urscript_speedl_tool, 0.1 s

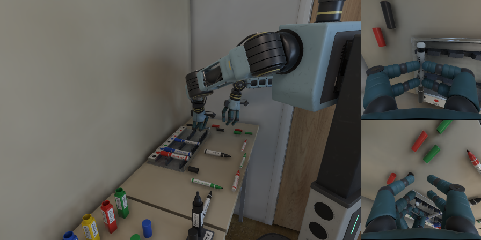R 252 498 1106, -19 98 1, 27 6 -96, 23, tips 18 -20 131, 19 20 131, -19 20 131, -19 -20 131. L 99 541 1116, 12 95 27, -43 30 -85, 2, tips 19 9 106, 19 -9 107, -19 -9 107, -19 9 107. Base. Camera 576, -2 40 92, 100 4 0

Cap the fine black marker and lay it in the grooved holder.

speedl(in_tool([0.000, 0.000, 0.000, 0.00, 0.00, 0.00]), a=5) # right
rq_move(202) # right
set_thumb([0.000, 0.000, 0.000]) # right
set_index([0.000, 0.000, 0.000]) # right
set_middle([0.000, 0.000, 0.000]) # right
set_ring([0.000, 0.000, 0.000]) # right
speedl(in_tool([-0.005, 0.018, 0.061, 0.00, 0.00, 0.00]), a=5) # left
rq_move(255) # left
set_thumb([0.000, 0.058, 0.061]) # left
set_index([0.000, -0.075, 0.112]) # left
set_middle([0.000, -0.074, 0.113]) # left
set_ring([0.000, 0.076, 0.113]) # left
set_base([0.000, 0.000, 0.00])
